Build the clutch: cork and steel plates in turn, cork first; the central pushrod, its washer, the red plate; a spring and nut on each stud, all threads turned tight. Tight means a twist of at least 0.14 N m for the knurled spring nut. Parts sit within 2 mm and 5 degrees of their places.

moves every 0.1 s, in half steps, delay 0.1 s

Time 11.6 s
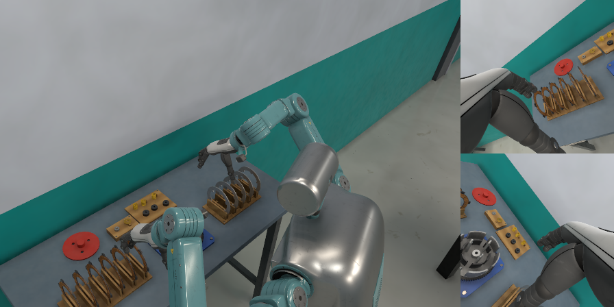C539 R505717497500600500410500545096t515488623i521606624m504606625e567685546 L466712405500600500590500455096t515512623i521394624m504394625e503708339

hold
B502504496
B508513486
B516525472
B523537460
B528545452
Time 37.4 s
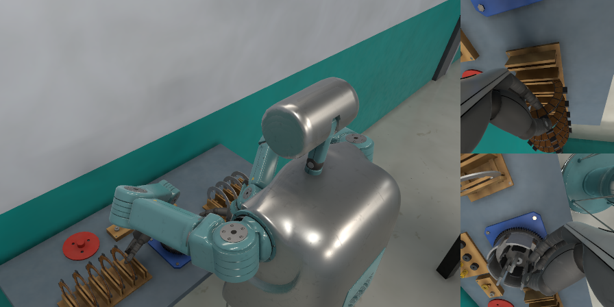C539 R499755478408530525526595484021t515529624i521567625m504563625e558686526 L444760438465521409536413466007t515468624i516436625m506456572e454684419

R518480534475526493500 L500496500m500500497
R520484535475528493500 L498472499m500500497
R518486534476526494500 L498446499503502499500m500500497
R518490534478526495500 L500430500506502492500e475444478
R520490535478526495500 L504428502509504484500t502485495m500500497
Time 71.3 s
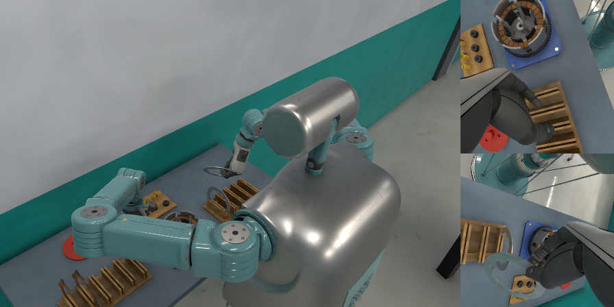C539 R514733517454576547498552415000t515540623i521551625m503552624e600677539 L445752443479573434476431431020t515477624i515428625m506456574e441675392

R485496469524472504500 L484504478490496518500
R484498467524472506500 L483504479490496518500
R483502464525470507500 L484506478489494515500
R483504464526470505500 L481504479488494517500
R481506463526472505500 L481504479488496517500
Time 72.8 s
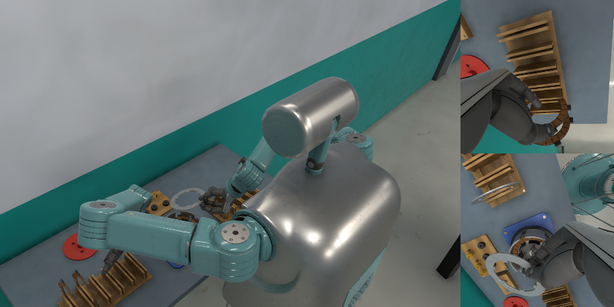C539 R496741486412536530532593483000t515540623i520551625m504552624e565686530 L430756425465536414521413455020t515477624i515428625m506456574e442676398

R484564471516480503500 L486516483489496515500e507510518
R493566486510488502500 L488516484491496516500
R500558496 L489516486492496514500
R503536499 L493512490494496508500
R500512500 L497504497
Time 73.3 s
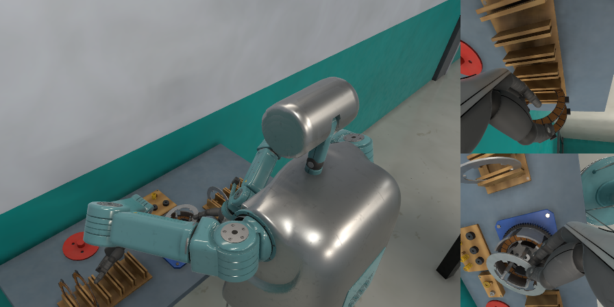C539 R492757479407530522530595500000t515540623i520551625m504552624e560695523 L426760419465522409536413465020t515477624i515428625m506456574e444680402

hold
hold
R499504502491500496500 L489500486
R498510504484500493500 L478500475500502500500
R497514503487500494500 L476500474
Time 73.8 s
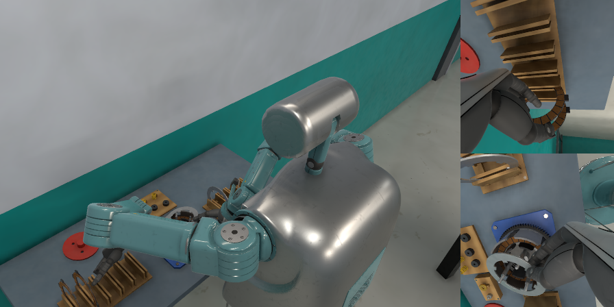C539 R492759479408532520532595496000t515540623i520551625m504552624e560696524 L424760417465521409536413466020t515477624i515428625m506456574e444680401

R499514502495500498500 L483500479
R501510498 L490500489
hold
R500500500499500502500
hold
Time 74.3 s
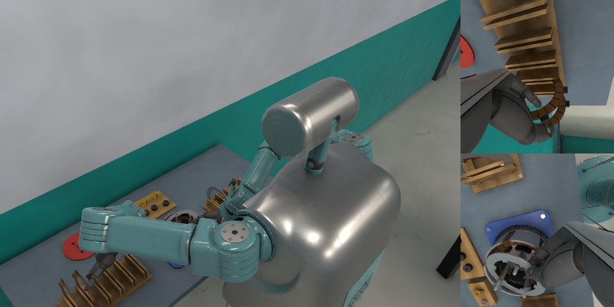C539 R492762479408535519534594492000t515540623i520551625m504552624e561696524 L421760414464521409536413466020t515477624i515428625m506456574e443679397

hold
R498496499t502522490i499483492m501492496 Lt500498500i500502500
R497494501t500508498i500494498m500497499 Lt500496500i500504500
R500492500t500499500i500501500m500501500
R504492500t500499500i499501500m500501500 Lt500496500i500504500
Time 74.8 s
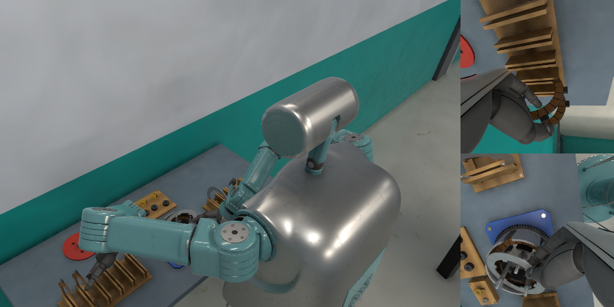C539 R491761479408535519534594491000t515539624i521552625m504552625e562695524 L421760414464521409536413466017t515475624i516430625m506456574e443679397

R514488497t500499499i499502500m500502500 Lt500497500i500504500
R527484494t500499499i500502499m500502499 Lt500497500
R528480495t500495500i500508500m500507500 Lt500497500i500504500
R523474497498502499500t500492500i500511499m500509500 Lt500497500i500504500
R513470501491510496500t500494501i500509500 Lt499497500i499500500
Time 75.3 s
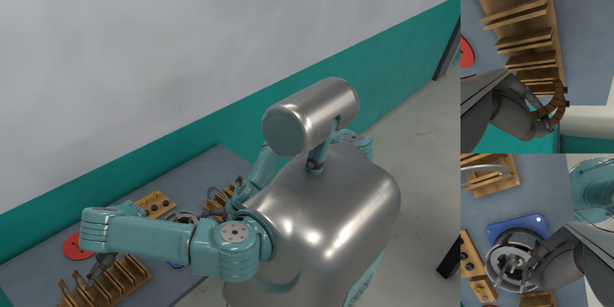C539 R497757478408535519533594491007t515535623i520557625m504557624e564694526 L421760414464521409536413466010t516471624i516435625m506456574e443680397

R506470507483520495500i501504501 Lt500498499i500503499
R505474513478528495500i501500501 Lt500492498i501508498m500500498
R506480516478530495500 L500496500t501487496i502514496m500500497
R507486518476528494500 L500472500t501486496i502515496
R506488520476526494500 L500446500501500498500t501486496i502515495m500500497
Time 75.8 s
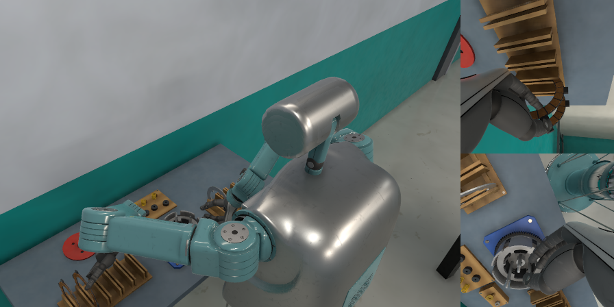C539 R499750482415543531533589468018t515530624i521563626m504563625e567692529 L421759414464521409536413466008t515469624i516437625m506456572e443679397

R506488520479528493500 L508430508505502493500t502486496m500500497
R506490520479528493500 L514432517511504485500m500500497e490448478
R506492522478528495500 L526448531514506478500m500500497e494458480
R506492522478526495500 L534466541517508472500e497474488
R506490522478526495500 L537480545520510469500m500500497
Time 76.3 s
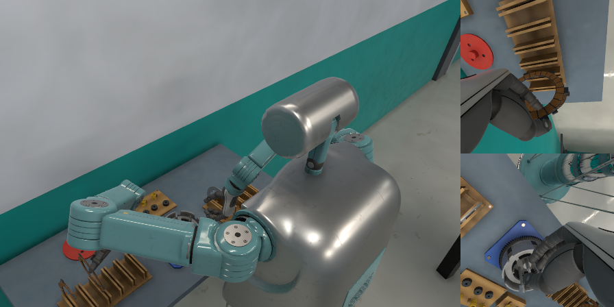C539 R501748488427555541527578443018t515530624i521563626m504563625e572690532 L425744419464534413523413457008t515469624i515437625m506456568e440668391

R506492522478528495500 L536484547520510469500
R506492522478528495500 L539486545520508469500m500500497
R507494525479528493500 L539488545520508469500
R507494525479526493500 L539492545520510469500
R507494525478526495500 L536494547520510469500m500499498
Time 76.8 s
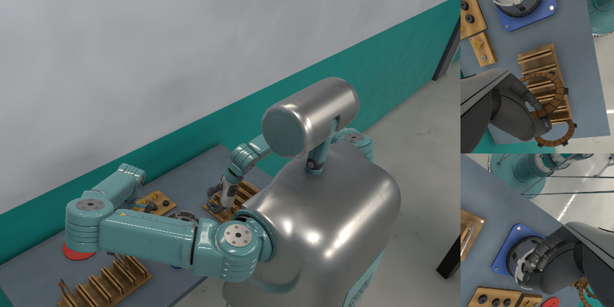C539 R504746494442568545513563423018t515530624i521563626m504563625e579689534 L436741432470558425495420440008t515469624i515437625m507456564e440666389

R506494522478528495500 L536494547521508468500
R507494525478528495500 L537494545521508468500
R507496525478526495500 L537498545520510469500e501508503
R507496525478526495500 L536500547522510470500e501510507
R507496525478528495500 L536500547522508470500
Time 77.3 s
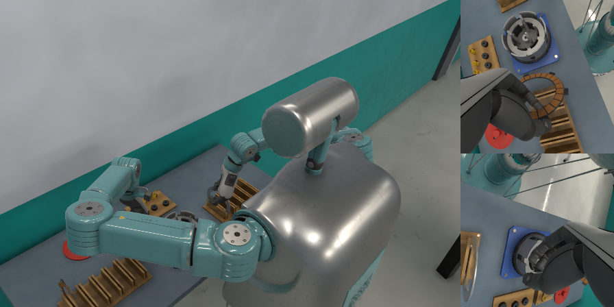C539 R506745500457579543495546411018t515530624i521563626m504563625e585689536 L446741445484578440467438429008t515469624i515437625m507455563e440668389

R505498524478528495500 L537504545520508469500
R506498527479528493500 L535506544520510469500
R507498525477526492500 L535508544520510469500
R506498527478526495500 L535510544520510469500
R506500527478528495500 L535514546521510468500
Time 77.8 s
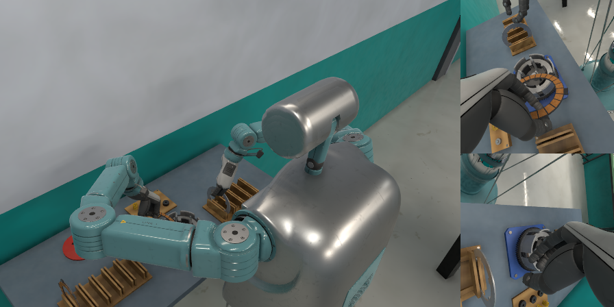C539 R508745507472589535474527407018t515530624i521563626m504563625e591688537 L457742457503590456447464423008t515469624i515437625m507455563e441675392

R508500527478528495500 L534520543521508468500
R508502526478526495500 L532526540522508470500
R508504526478526495500 L530532537522510470500
R507506525479528493500 L525540533520510469500
R505510524479528493500 L518552523518508473500e526552526
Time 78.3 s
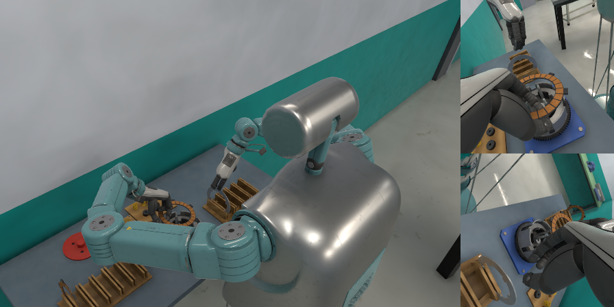C539 R511746513483596521452511413018t515530624i521563626m504563625e597689537 L467749469527592472434496425008t516469624i515437625m507455563e445687397

R506514522478526495500 L510562513516506479500e528548525
R504522515484520497500 L503564503510504487500e527542523
R501530507490514498500 L502556501
R499522502495506498500 L500534500
R500508500
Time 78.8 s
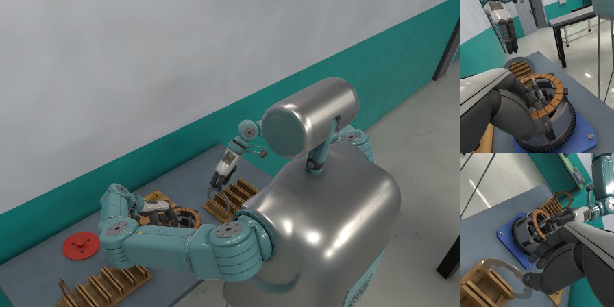C539 R512751517490599509436501423018t515530624i521563626m504563625e600692536 L469764472539590479432512428008t516469624i515437625m507455563e452699404

hold
hold
R499518502502500501500 L501510503494500504500
R498534504501500503500 L502520505490500507500
R498538505501500503500e497510497 L502522505493500506500
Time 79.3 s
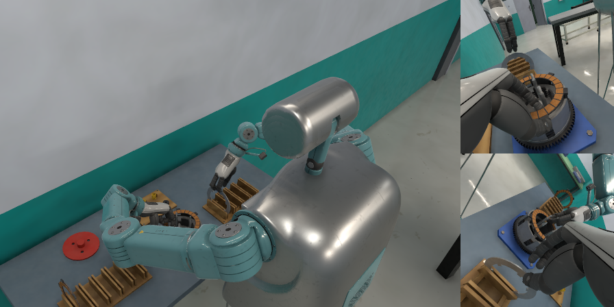C539 R512754517490599509436501423018t515530624i521563626m504563625e599693535 L469766472537590477432509427008t516469624i515437625m507455563e453700405

R498528504 L501518503
R499514502 L501512498
hold
L500500500
R500500500
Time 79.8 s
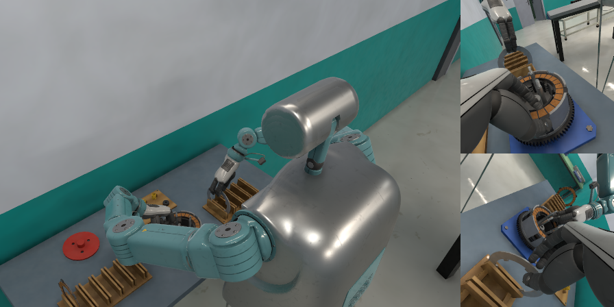C539 R512759518489599510436501423018t515530624i521563626m504563625e599695535 L469770472535590475432506427008t516469624i515437625m507455563e455701408

Rt500502501i500496500m500498501 Lt501489497i502510497
Rt500504501i500494500m500496501 Lt500496499i500504499
Rt500505500i500494500m501495500 Lt500501500i500499500
Rt500506500i500493500m500494500 Li500499500
Rt500506500i500494500m500494500 Lt500502500i500499500
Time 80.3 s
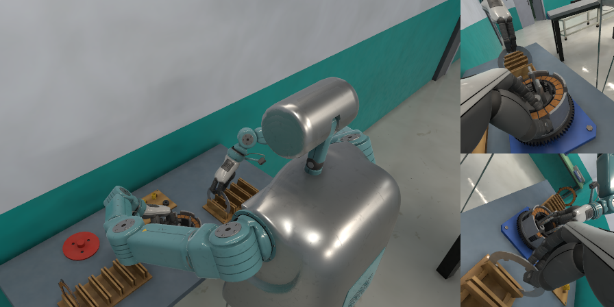C539 R512759518489599510436501423009t515534625i521558626m504559625e599695535 L469770472535590475432506427010t516471624i515436625m507455563e455701408

Rt500505500i500494500m500495500 Lt500502500i500498500
Rt500506499m500494499 Lt500506500i500495500m500500502
Rt501507498i499494498m500498499 Li500495500
Rt502519492i498486493m501495497 Li500496500m500502507
Rt504531485i498478489m501492495 Lt500502500m500502508
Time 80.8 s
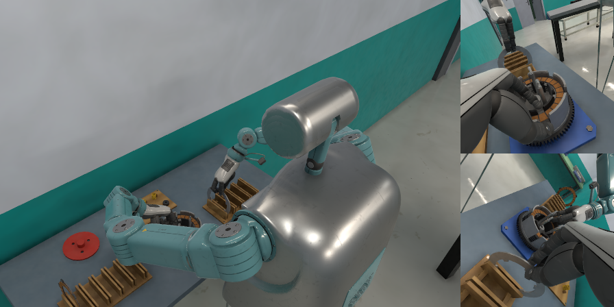C539 R512759518489599510436501423000t515539625i521553626m504553625e599695535 L469770472535590475432506427018t515476624i515431625m507455564e455701408

Rt505533482i498476487m501490494 L500494500i500499500m500501508
L500466500i500499500m500500502
L498436499499500502500t500501500m500500502
Rt504531483 L492426492495498507500m500500502e465452471
R500494500 L486434483490496513500
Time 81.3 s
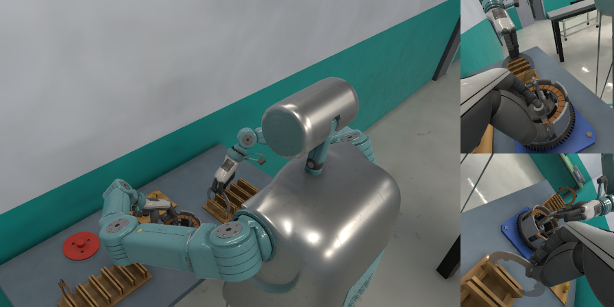C539 R511759518489599509436500423000t516541624i521552626m505552624e599695535 L469761472534591475432505427019t515477624i515429625m507457572e452698405

R500470500 L478456471484492521500
R500444500502498501500 L469478460482490527500
R501442498508492501500 L465490454481492529500
R500452496514484502500 L465494454481492529500
R500468491520476504500 L465496456481490529500
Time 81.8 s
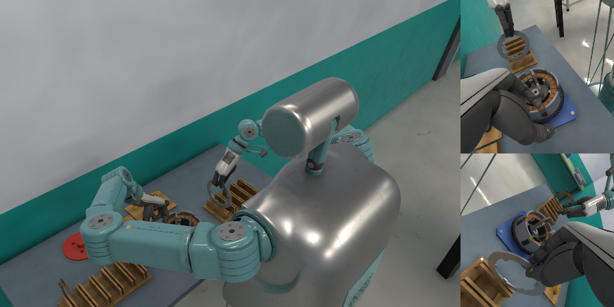C539 R512749517488598513439503421000t515541624i521552626m505553624e600691536 L461752462516591463439479424020t515478624i515429625m507457574e444685397

R499482488524472504500 L465498456481490529500
R496490485524472504500 L470500463484494526500e492470488
R494492484524470504500 L474500469487496520500e494474493
R494494484526470505500 L477500472488494519500
R496496483526470505500 L479502473488494519500
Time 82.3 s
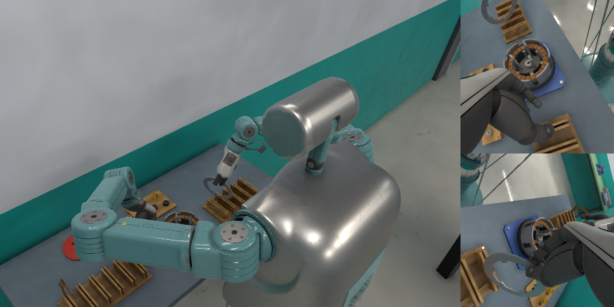C539 R510745515478593530461520410000t515541624i521552626m505553625e597688537 L452752452498587450452455425020t515478624i515429625m507457574e441678392

R495496481524472504500 L479500473488496517500
R495496482524472504500 L479502473488496517500
R493496482525470507500 L479502473489494519500
R494498480525470507500e482492501 L479502473489494519500
R494498480524472504500 L479502473488494517500
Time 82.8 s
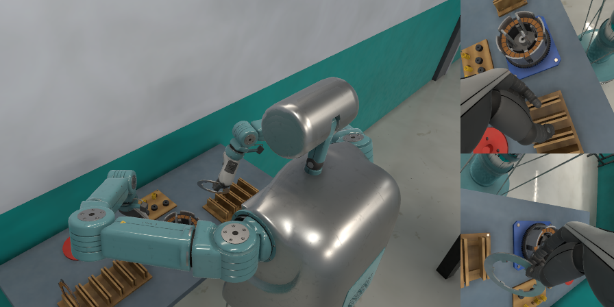C539 R508743510464583543485540410000t515541624i521552626m505553625e592687537 L446752444487579441465440428020t515478624i515429625m507457574e440675390

R494498480524472504500 L477504472488494517500
R493498477524470504500 L479504473488496519500
R493498477526470505500 L479504473488496519500
R491500476525472507500 L478502475488496517500
R491500476525472507500 L479504473490494518500
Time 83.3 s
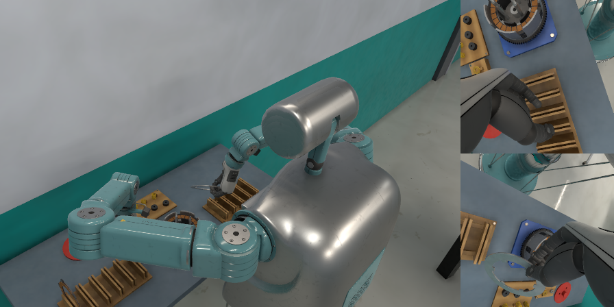C539 R505743505448570549506560420000t515541624i521552626m505553625e586686537 L439753436477569432479428434020t515478624i515429625m507457574e440673389

R491500476524470504500 L479504473489494519500e500490504
R492500474524470504500 L477506472488494519500
R490502474525472507500 L476506474488494517500
R488504473526472505500 L479506473488494517500
R486502472526472505500 L479506473488496519500
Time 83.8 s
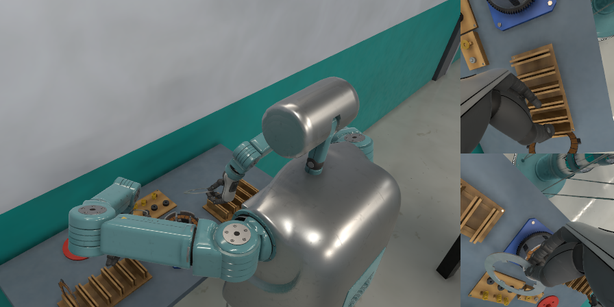C539 R502743498431555547521577440000t515541624i521552626m505553625e580687535 L433753429471558424495419441020t515478624i515429625m507457574e440672390

R487502470526470505500t504530484i497476487m500489494 L477506472488496519500
R488504468524470506500 L477506472490496518500
R486506468524472506500 L479508473490494518500
R484506467526472505500 L479510473488494519500
R483508464526470505500 L478510475488494519500
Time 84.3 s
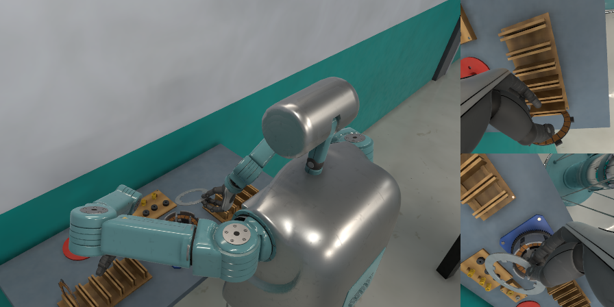C539 R497743489417542538530590467000t515541624i522552625m505553625e571688532 L427755421466544417512414450020t515478624i515429625m507457574e440673390

R481512463524470504500 L477510472488496517500
R481518463524472506500 L477510472488496517500
R485532469522476505500 L480512476490496518500
R490548478518480504500 L481516479490496518500
R496558489510488502500 L483518479491494516500e505526509
